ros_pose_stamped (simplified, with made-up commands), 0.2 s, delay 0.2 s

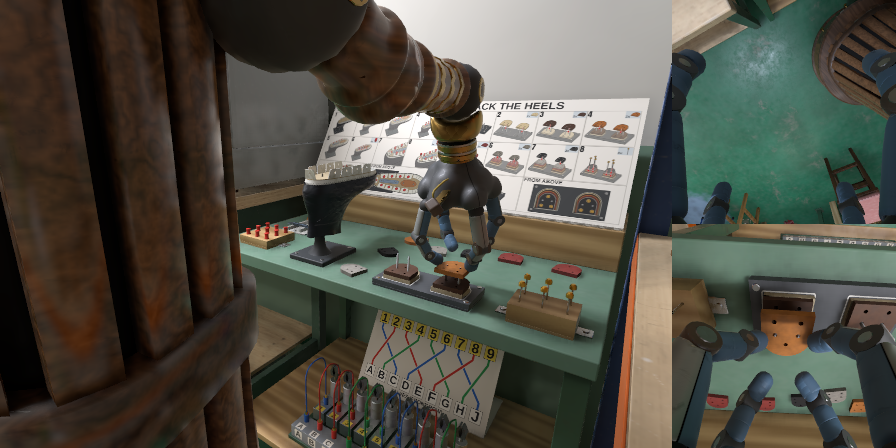R 417 -335 81, 24 -10 -96, 86 48 17, 48, tips 0 -36 179, 41 6 179, 0 31 177, -31 0 177. L 348 353 277, 0 0 -100, 0 -100 0, 195, tips 0 110 179, 110 0 179, 0 -110 179, -110 0 179. Base. Camera -295 -320 321, 92 29 -27, 30 -96 0
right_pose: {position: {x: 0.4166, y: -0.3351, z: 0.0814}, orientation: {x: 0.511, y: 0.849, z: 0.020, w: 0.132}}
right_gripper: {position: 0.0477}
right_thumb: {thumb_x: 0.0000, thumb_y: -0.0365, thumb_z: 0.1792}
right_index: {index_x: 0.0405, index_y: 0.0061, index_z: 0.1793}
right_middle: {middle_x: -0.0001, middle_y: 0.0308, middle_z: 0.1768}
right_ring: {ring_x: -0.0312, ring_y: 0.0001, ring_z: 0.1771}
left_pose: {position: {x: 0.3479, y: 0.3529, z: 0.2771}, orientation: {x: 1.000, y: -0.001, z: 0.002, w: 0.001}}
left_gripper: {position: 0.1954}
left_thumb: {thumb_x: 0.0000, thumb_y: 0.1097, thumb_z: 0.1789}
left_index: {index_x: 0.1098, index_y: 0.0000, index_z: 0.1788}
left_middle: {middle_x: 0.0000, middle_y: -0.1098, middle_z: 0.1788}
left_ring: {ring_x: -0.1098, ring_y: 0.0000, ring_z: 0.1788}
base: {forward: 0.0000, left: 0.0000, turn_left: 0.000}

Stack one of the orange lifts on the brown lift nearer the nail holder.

right_pose: {position: {x: 0.4162, y: -0.3350, z: 0.0626}, orientation: {x: 0.511, y: 0.849, z: 0.020, w: 0.132}}
right_gripper: {position: 0.0326}
right_thumb: {thumb_x: 0.0000, thumb_y: -0.0321, thumb_z: 0.1776}
right_index: {index_x: 0.0335, index_y: 0.0000, index_z: 0.1769}
right_middle: {middle_x: -0.0001, middle_y: 0.0301, middle_z: 0.1770}
right_ring: {ring_x: -0.0309, ring_y: 0.0000, ring_z: 0.1769}
left_pose: {position: {x: 0.3477, y: 0.3529, z: 0.2772}, orientation: {x: 1.000, y: -0.001, z: 0.002, w: 0.001}}
left_thumb: {thumb_x: 0.0000, thumb_y: 0.1098, thumb_z: 0.1788}
left_index: {index_x: 0.1099, index_y: 0.0000, index_z: 0.1788}
left_middle: {middle_x: 0.0000, middle_y: -0.1099, middle_z: 0.1788}
